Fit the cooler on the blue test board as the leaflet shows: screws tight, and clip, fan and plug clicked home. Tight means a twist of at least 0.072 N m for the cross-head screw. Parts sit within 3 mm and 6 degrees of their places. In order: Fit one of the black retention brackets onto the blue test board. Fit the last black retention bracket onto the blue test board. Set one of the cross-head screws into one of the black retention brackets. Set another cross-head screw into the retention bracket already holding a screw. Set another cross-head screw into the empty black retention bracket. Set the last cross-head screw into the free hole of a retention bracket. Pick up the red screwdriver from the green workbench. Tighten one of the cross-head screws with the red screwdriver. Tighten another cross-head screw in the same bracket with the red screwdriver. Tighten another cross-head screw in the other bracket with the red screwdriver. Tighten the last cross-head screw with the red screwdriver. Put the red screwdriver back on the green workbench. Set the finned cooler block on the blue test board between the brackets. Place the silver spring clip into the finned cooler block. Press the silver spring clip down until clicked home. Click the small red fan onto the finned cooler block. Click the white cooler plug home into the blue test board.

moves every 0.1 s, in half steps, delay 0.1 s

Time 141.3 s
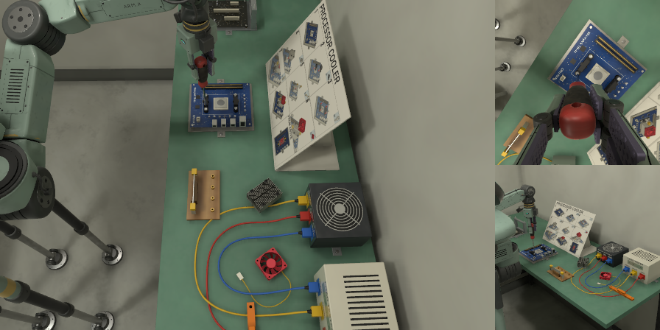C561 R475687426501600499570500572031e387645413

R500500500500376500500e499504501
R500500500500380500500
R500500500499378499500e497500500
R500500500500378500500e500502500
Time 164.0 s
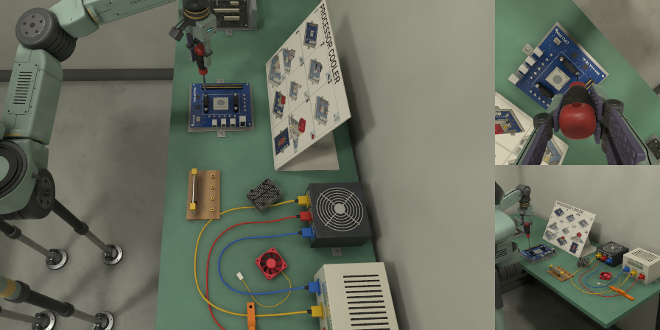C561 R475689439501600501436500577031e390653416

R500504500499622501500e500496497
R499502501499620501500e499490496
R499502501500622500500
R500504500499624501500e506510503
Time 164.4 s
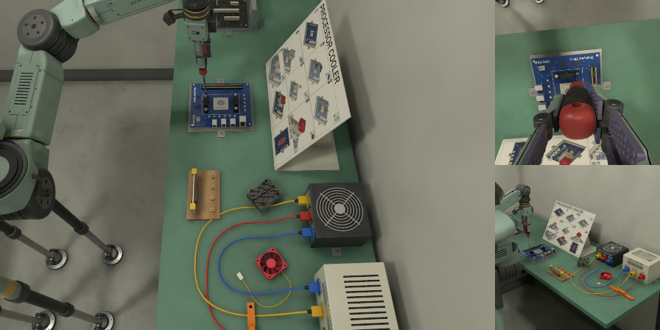C561 R474689439501600500516500599031e390653416

R500504500499620501500e502488496
R500504500499622501500e499490496
R500504500500620500500
R500504500499620501500e506504500
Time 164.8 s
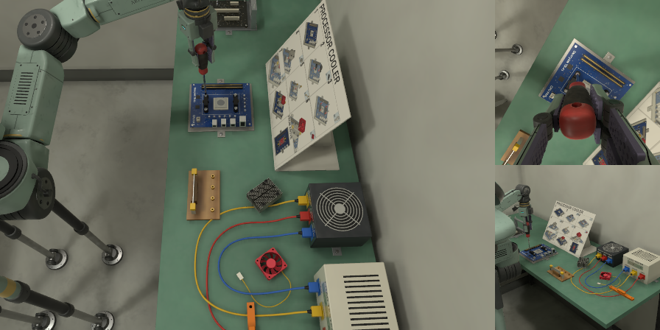C561 R474689440501600499586500550031e391653415

R500502500499622501500e502490496
R500502500499622501500e503494497
R500502500500624500500
R500504500499622501500e506514503
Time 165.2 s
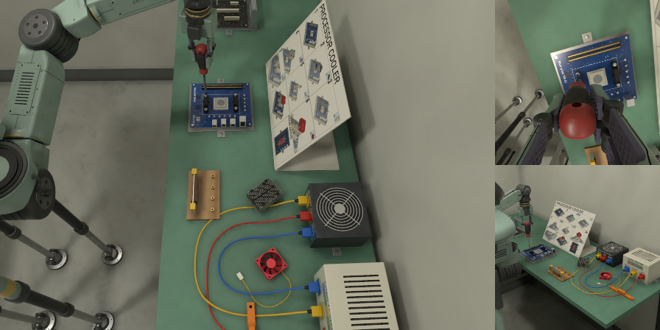C561 R475689440499600499594500467031e392653415

R500502500499612501500
R500494500500574500500
R500488500500522500500
R499486499500458500500e499484496
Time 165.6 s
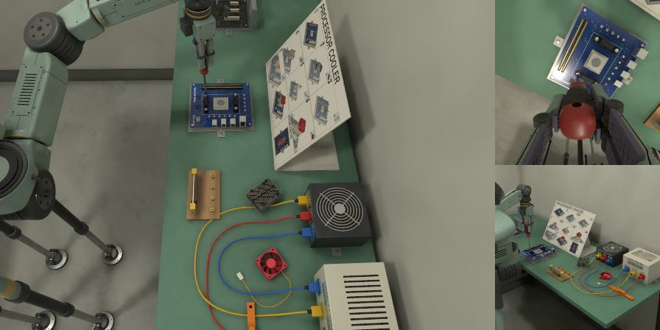C561 R475689440499600499548500412031e393656416

R500492500500408500500e497480494
R500498500500384500500e496482496
R500500500500378500500
R500498500500380500500e496484496
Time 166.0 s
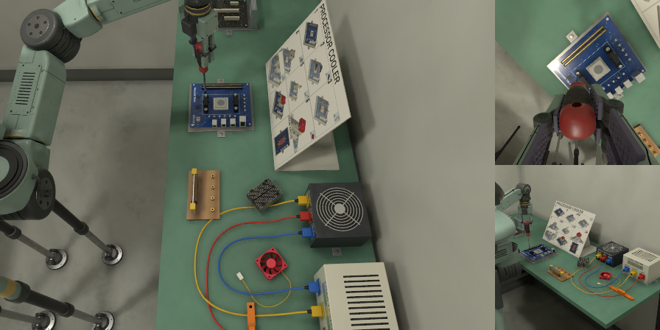C561 R474687439499600499585500448031e392653415

R500498500500378500500
R499498501500380500500e493478493
R500500500500380500500
R499500501500378500500
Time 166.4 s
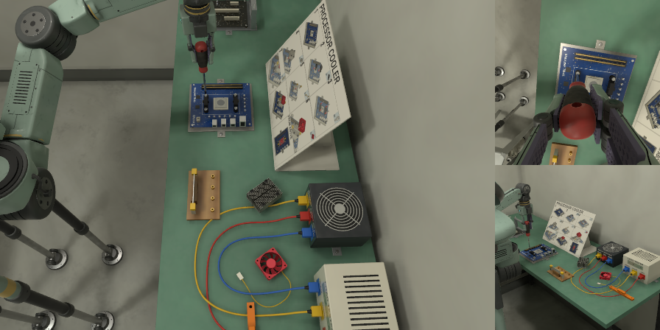C561 R475687439500600498595500530031e391649414

R500500500500378500500
R500500500500378500500e495482494
R500500497500380500500
R499500499500378500500e496496498
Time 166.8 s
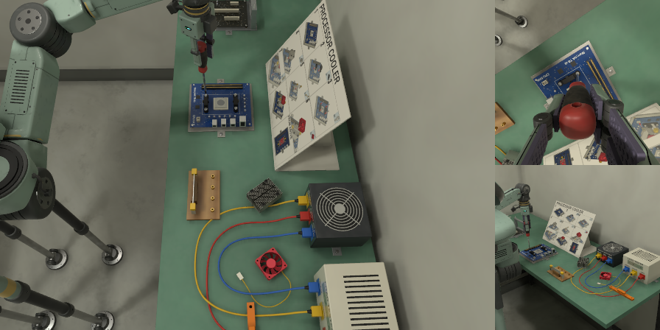C561 R474687440501600499539500592031e390647413

R500500500500380500500
R501500501500378500500
R500498500500376500500e501502501
R499498499500378500500
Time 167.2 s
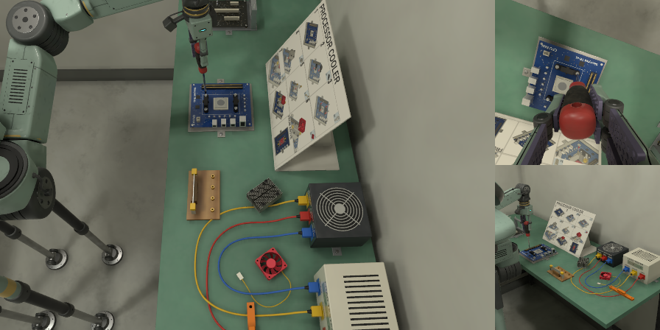C561 R475687440501600501454500589031e389645413

R500500500500380500500
R500500500500380500500
R500500500500378500500e506508503
R500500500500380500500
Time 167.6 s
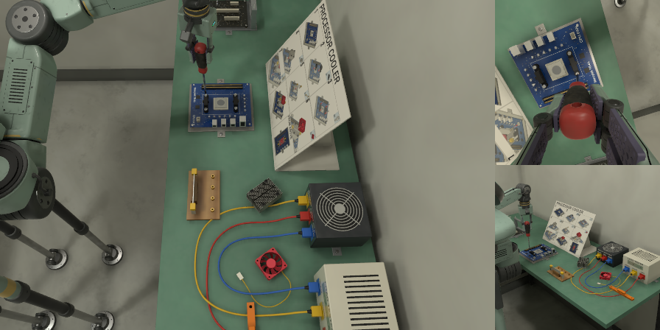C561 R474687439500600501402500521031e390645412

R500502500500386500500
R501506499500428500500
R500514500500478500500
R500512500500544500500e496508504
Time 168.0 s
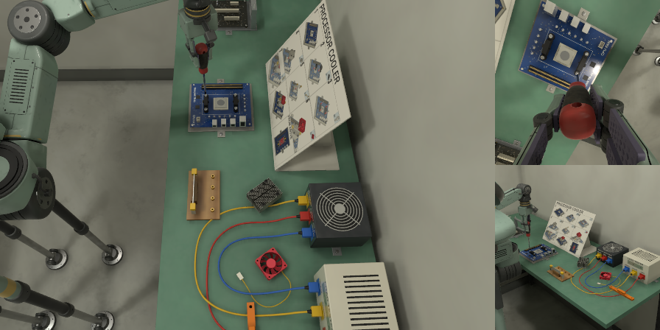C561 R474688439499600501413500450031e390645413

R499506501500592500500e494514505
R500502500500616500500
R500502500500620500500e497514506
R500502500500624500500e497508503
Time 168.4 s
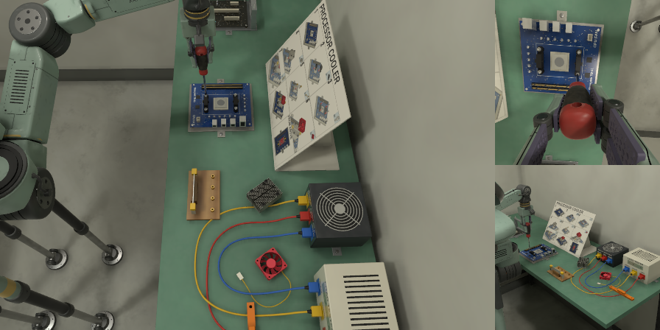C561 R474689439500600501400500500031e390648414

R500502500500620500500
R500502500500624500500e501520507
R500502500500620500500
R500502500500620500500e503518506
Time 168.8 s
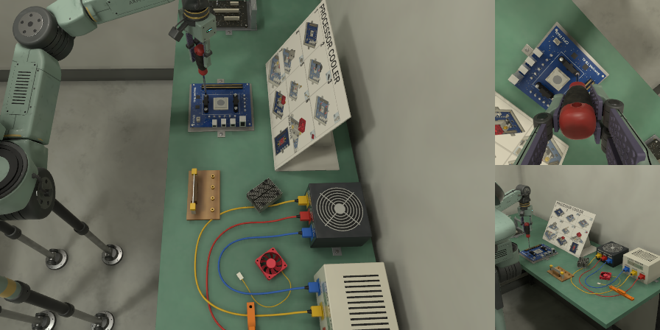C561 R474689439501600501436500577031e390651415

R500502500500622500500
R500502500499620501500e506512503
R500502500499624501500e503504500
R500502500500622500500e503500500
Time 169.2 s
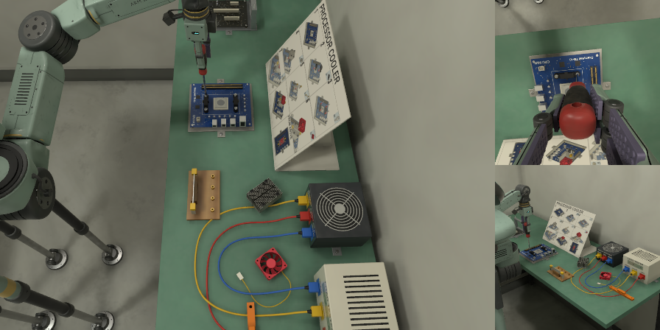C561 R474689440501600500517500599031e391655416

R500502500499622501500e502490496
R500502500499620501500e503492497
R500502500499622501500
R500502500499622501500e507510502
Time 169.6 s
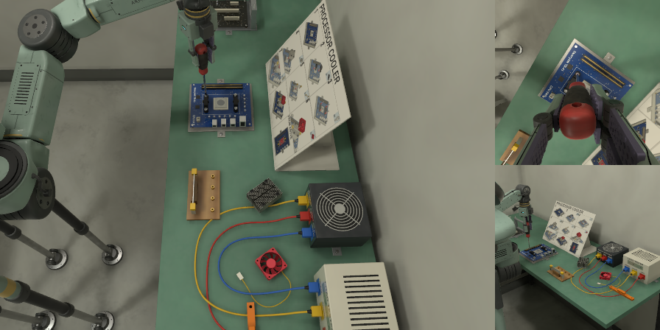C561 R475689440500600499586500551031e391653415

R500502500499620501500e502490496
R499502499500620500500e500490497
R499502499500620500500e501504501
R500502500499622501500
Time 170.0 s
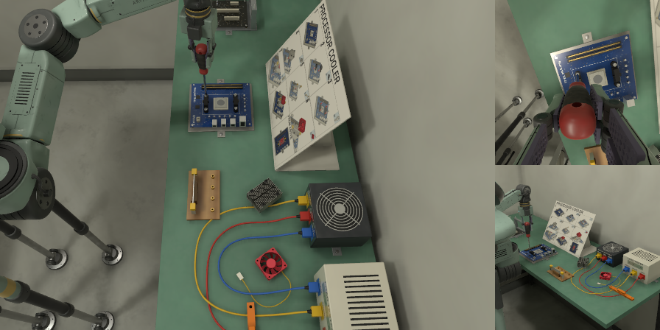C561 R475689439500600499595500467031e392653415

R500502500499612501500e506512503
R500502500499574501500
R500502500500532500500
hold
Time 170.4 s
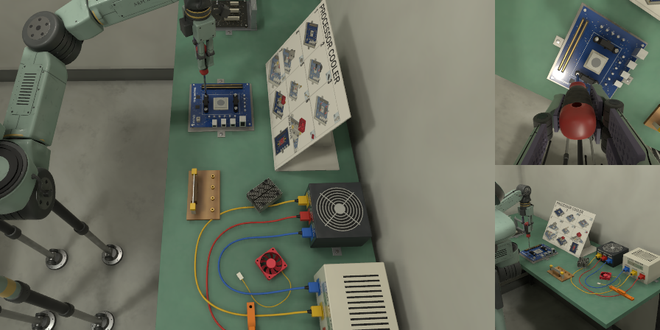C561 R475689439499600500548500412031e392655416

hold
R500494500
R500488500500490500500
R500486500500450500500
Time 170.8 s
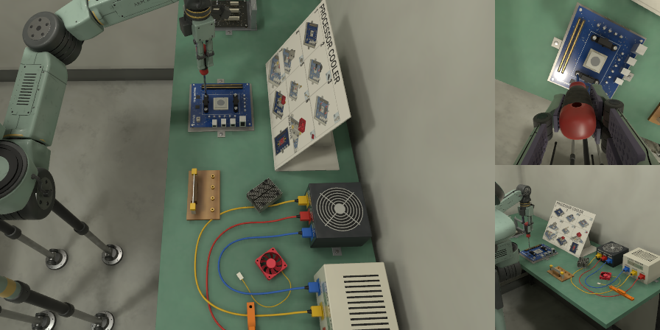C561 R475689439499600500545500411031e392655416

R500492500500406500500e502484496
R500498500500382500500e495480494
R499498501500380500500
R500498500500378500500e496484496
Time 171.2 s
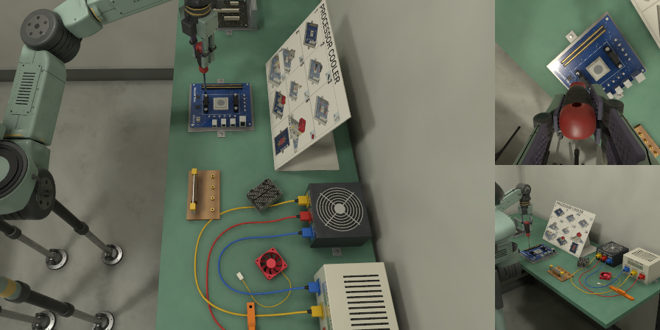C561 R475687439499600499585500447031e392652415

R500500500500380500500
R500500500500380500500e493478493
R500500500500378500500
R499498501500380500500e492476491
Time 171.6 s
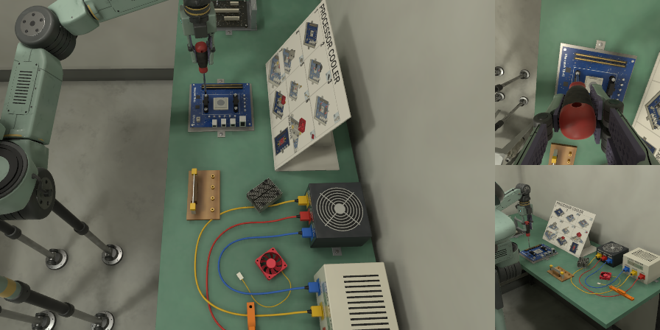C561 R475687439500600499595500531031e391649414

R500500500500378500500
R499500499500380500500
R499500499500378500500e497500500
R500500500500378500500
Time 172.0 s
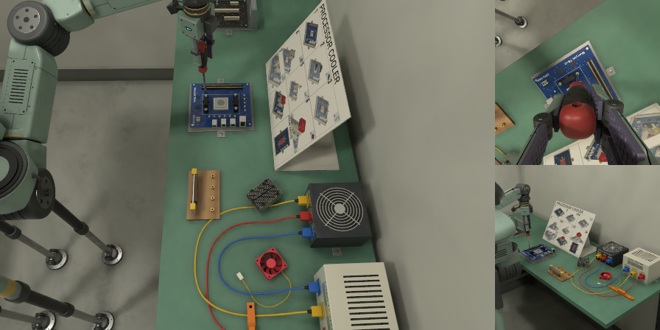C561 R475687439501600499538500592031e390645413

R500500500500378500500e500504503
R500498500500380500500
R500500500500378500500
R500500500500378500500e500504500
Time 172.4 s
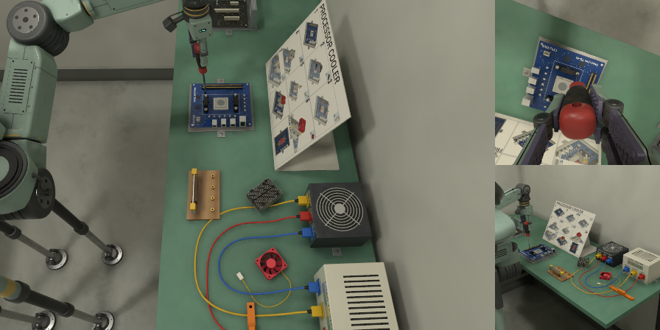C561 R474687439501600501454500589031e389646413

R500500500500376500500
R500500500500378500500
R500498500500376500500e503502500
R500498500500378500500
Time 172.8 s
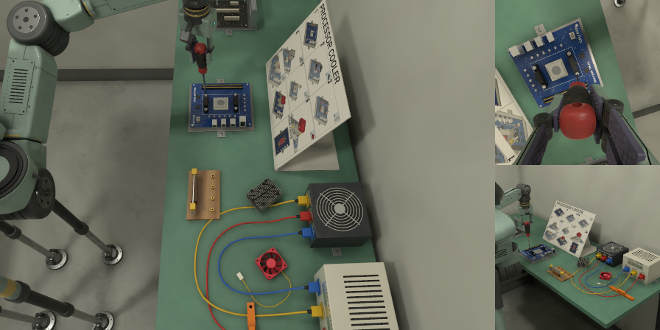C561 R474687439500600501403500522031e390645413

R500502500500384500500
R501508499500426500500
R500514500500478500500
R500512500500542500500
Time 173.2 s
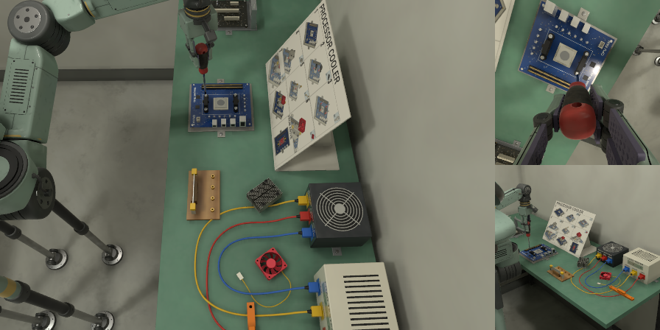C561 R474688439499600501413500451031e390645413

R500504500500592500500
R500502500500618500500e498526510
R500502500500624500500
R500502500500622500500e498520507
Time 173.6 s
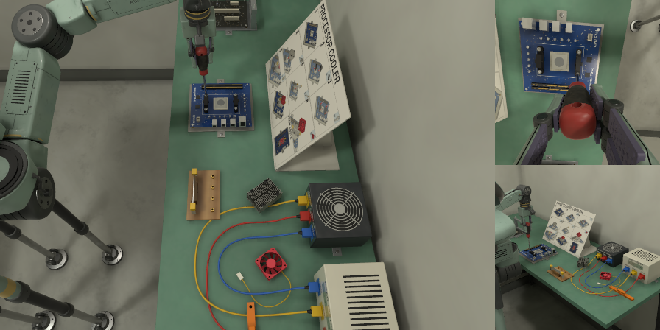C561 R475689439500600501400500500031e390649414

R500502500500620500500
R500502500500622500500e503518506
R500502500500624500500
R500502500499620501500e499498499
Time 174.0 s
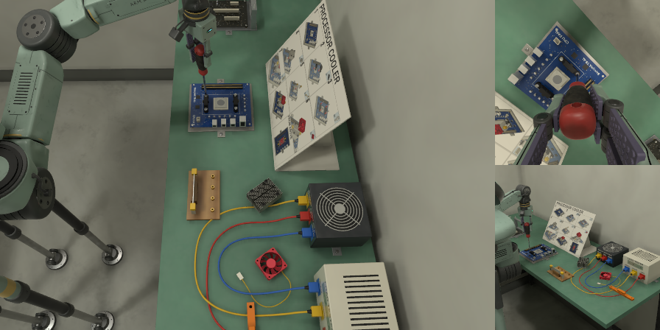C561 R474689439501600501436500577031e390654416

R500502500499620501500e499488496
R499502501500624500500
R500502500500622500500e503512503
R500502500499620501500e504496499
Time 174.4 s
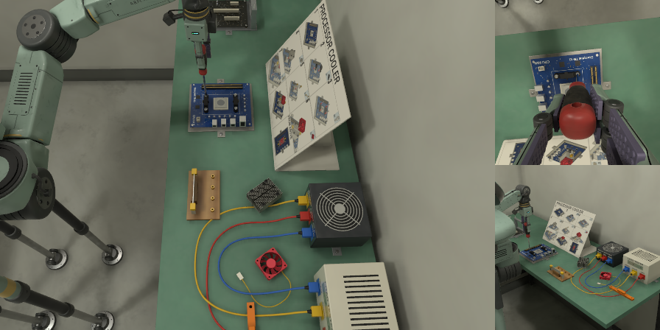C561 R474689439502600500517500598031e390654416

R500502500499622501500e502488496
R500502500500620500500
R500502500499624501500e507510502
R500502500499620501500e503492497
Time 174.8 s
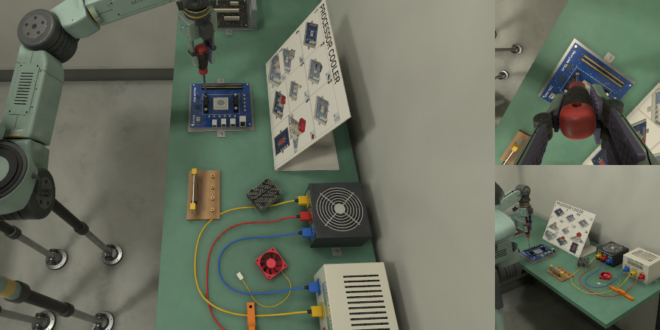C561 R474689439501600499586500550031e391654416

R500502500500622500500e500490497
R500502500500622500500e503502500
R500502500499622501500
R500502500499620501500e506514503
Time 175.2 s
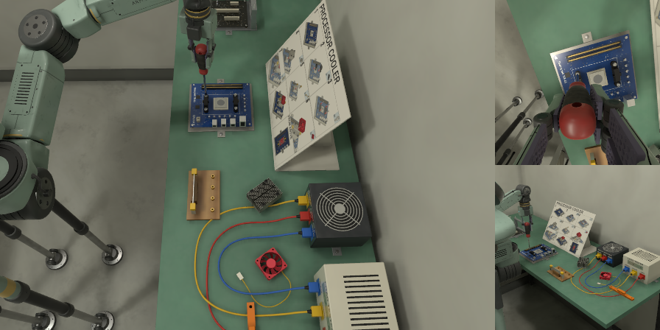C561 R475689439500600499594500467031e392653416

R500502500500614500500
R500494500500576500500
R500488500500522500500
R500486500500462500500e502484496
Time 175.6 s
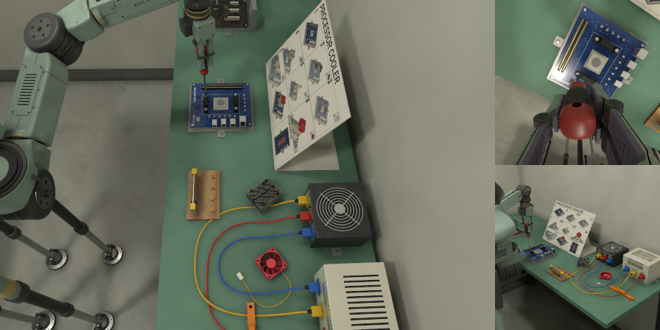C561 R475689440499600499548500412031e393656416

R500492500500414500500e497480494
R500498500500392500500e496484496
R500500500500388500500
R500500500500388500500e496484496
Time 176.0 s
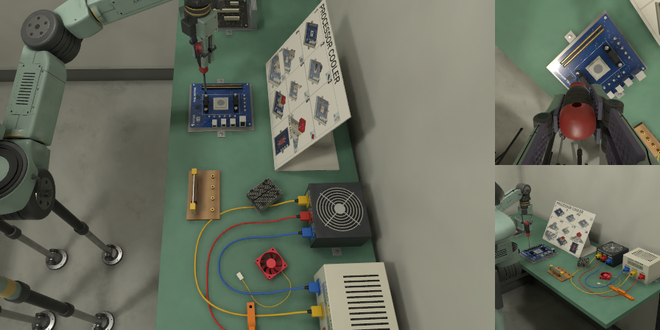C561 R475688440499600499583500444031e392653415

R500498500500388500500
R499498501500388500500e496482496
R500500500500388500500
R500500500500388500500e493480493
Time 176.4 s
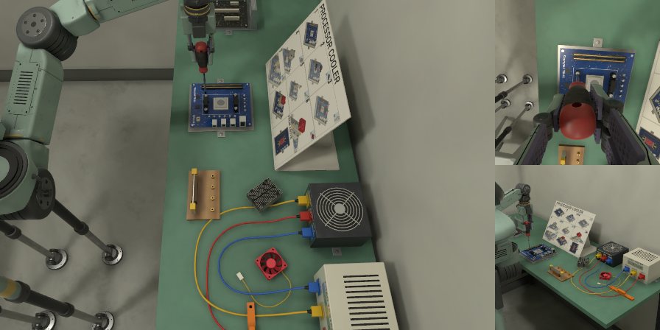C561 R475687440500600499598500520031e391650415

R499500499500390500500
R500498500500388500500
R500500500500388500500
R500500500500388500500
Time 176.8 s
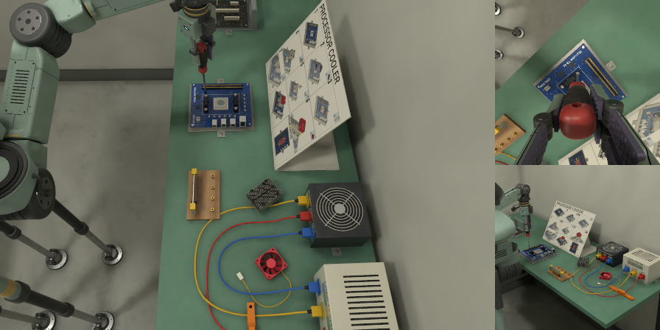C561 R474688439501600499554500584031e390647413

R500498500500388500500
R500498500500390500500e497498500
R500502500500394500500
R500510500500432500500
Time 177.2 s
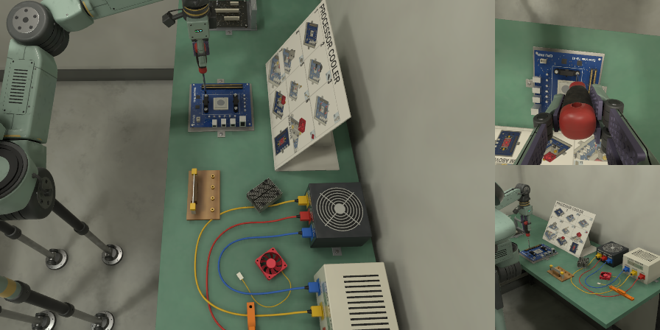C561 R474687440501600500476500597031e389646413

R500514500
R500510500500510500500
R500504500500528500500
R500502500500524500500
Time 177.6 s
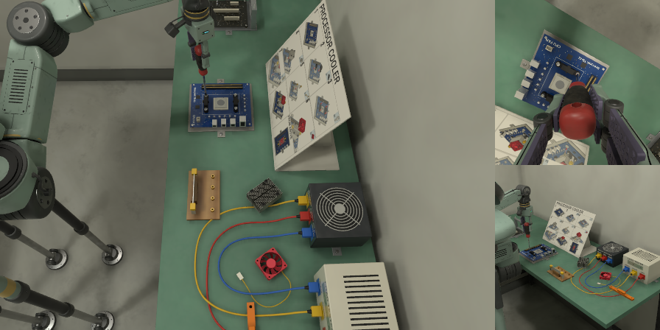C561 R475689439501600501451500587031e389647413

hold
hold
R500502500500524500500e500500500
R500502500500546500500
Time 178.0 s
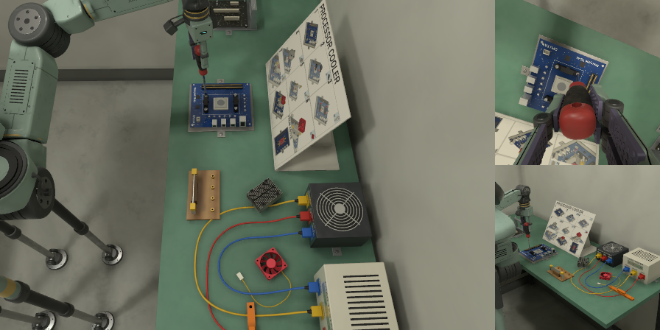C561 R474689439501600500461500592031e389648414

R500502500500556500500
R500502500500558500500
R500502500500558500500e503508503
R500502500500558500500
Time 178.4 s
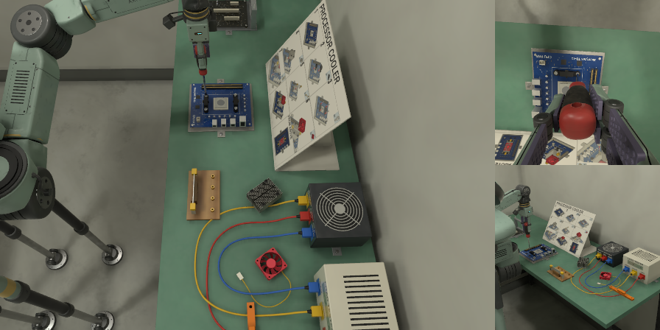C561 R474689439501600500495500600031e389650414

R500502500500558500500
R500502500500556500500e503508503
R500502500499558501500
R500502500499558501500
